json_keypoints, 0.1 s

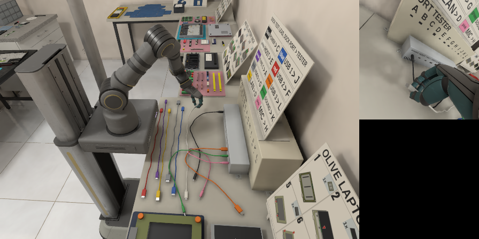R 366 245 68, 3 4 -100, 81 -59 0, 7, tips 13 29 104, 21 48 105, 4 49 105. Base. Camera 394 -649 776, -10 73 -67, 99 9 -5
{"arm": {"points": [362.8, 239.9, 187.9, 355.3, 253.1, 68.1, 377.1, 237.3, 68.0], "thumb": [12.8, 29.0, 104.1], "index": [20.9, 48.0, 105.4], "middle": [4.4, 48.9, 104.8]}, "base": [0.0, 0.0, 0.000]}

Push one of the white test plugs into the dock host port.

{"arm": {"points": [377.1, 232.4, 195.4, 374.9, 244.2, 75.6, 388.3, 229.3, 75.5], "thumb": [16.0, 49.3, 95.9], "index": [18.0, 36.4, 100.7], "middle": [4.2, 38.7, 99.9]}, "base": [0.1, 0.0, 0.000]}
